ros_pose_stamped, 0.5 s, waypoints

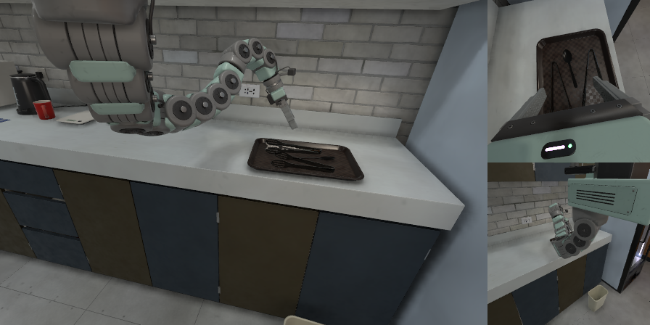R 677 -322 163, 7 -53 -84, -99 -13 0, 110. Base. Camera -257 -312 438, 87 17 -46, 21 -98 4
pose: {position: {x: 0.6773, y: -0.3218, z: 0.1627}, orientation: {x: 0.720, y: -0.635, z: 0.209, w: 0.184}}
gripper: {position: 0.1099}
base: {forward: 0.0000, left: 0.0000, turn_left: 0.000}

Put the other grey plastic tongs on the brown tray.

finished: true
